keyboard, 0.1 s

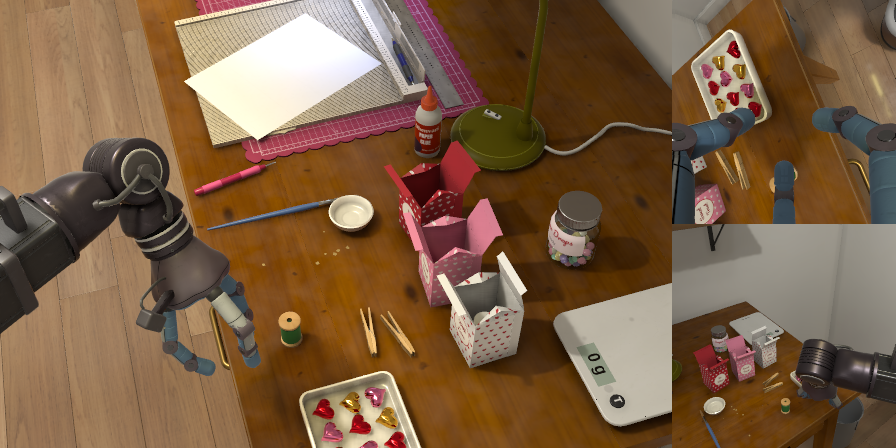R -153 894 599, 38 86 -34, -63 51 58, 54, tips 0 -35 147, 30 17 147, -30 17 147. Camera 1005, -3 75 66, 100 4 0

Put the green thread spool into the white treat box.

> a4 f4 w3 i2 e3 j2
